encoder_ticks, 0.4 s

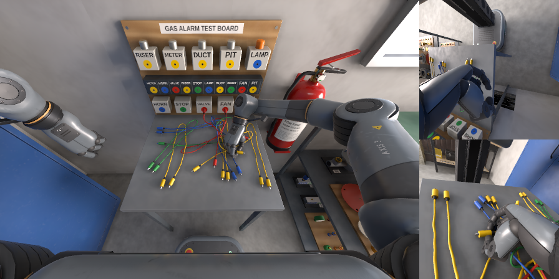R joints 79 45 -101 65 -44 86 73, 488 -124 757, -18 -20 -96, -71 70 -1, 4, tips 19 31 106, 25 58 108, 6 44 72, -13 41 64. L joints 89 126 -90 125 -69 70 57, 405 371 946, 62 31 -72, 44 63 64, 6, tips 17 -30 107, 25 -62 109, 6 -44 75, -13 -40 67. Torso joints 531. Base. Head 0 50. Camera 125 -1 1282, 65 0 -76, 0 -100 0
2950,2557,896,2787,1542,3024,2877,4,19,31,106,25,58,108,6,44,72,-13,41,64,3062,3484,1021,3473,1257,2839,2699,6,17,-30,107,25,-62,109,6,-44,75,-13,-40,67,531,0,0,2048,2047,2614

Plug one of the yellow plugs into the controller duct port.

2945,2542,893,2772,1543,3023,2875,3,17,31,107,25,58,109,6,44,73,-13,41,65,3062,3479,1021,3468,1258,2839,2699,6,18,-29,107,25,-62,109,6,-44,74,-13,-40,66,531,0,0,2048,2047,2614
